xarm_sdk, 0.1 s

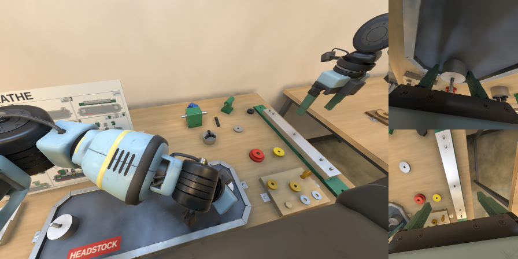R 453 -491 172, 1 1 -100, 4 -100 -1, 110. L 323 -141 25, 18 -48 -86, 94 35 0, 65. Base. Head -13 46. Camera 196 -17 441, 67 -15 -72, -22 -98 0
right.set_servo_cartesian([453.2, -491.0, 172.1, -179.5, -0.8, 2.0])
right.set_gripper_position(850)
left.set_servo_cartesian([323.2, -140.8, 25.3, -180.0, 31.0, 110.4])
left.set_gripper_position(505)
base.move(0.0, 0.0, 0.0)
head.move(-12.5, 46.3)

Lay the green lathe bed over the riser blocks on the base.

right.set_servo_cartesian([453.2, -491.0, 170.1, -179.5, -0.8, 2.0])
left.set_servo_cartesian([323.2, -140.8, 27.3, -179.9, 31.1, 110.5])
base.move(0.0, 0.1, 0.0)
